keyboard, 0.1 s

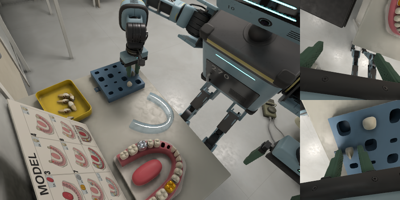R -10 597 613, -1 100 0, -83 0 -56, 32. L 340 420 113, 0 100 0, -68 0 74, 110. Base. Camera 644, 9 79 61, 99 -12 0

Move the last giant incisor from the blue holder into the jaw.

R> x32
